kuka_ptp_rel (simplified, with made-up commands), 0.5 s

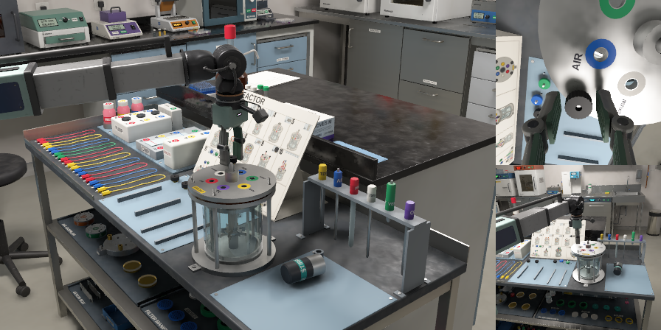R joints 24 94 136 136 0 -94 -129, 715 -299 996, 0 0 -100, -97 -26 0, 36. Torso joints 681. Base. Camera -18 -1361 1501, 55 75 -38, 80 -60 -2

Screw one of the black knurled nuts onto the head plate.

PTP_REL {A1 -0.01, A2 0.00, A3 0.6, A4 0.6, A5 -0.03, A6 -0.29, A7 10.48}
GRIP(0.0)
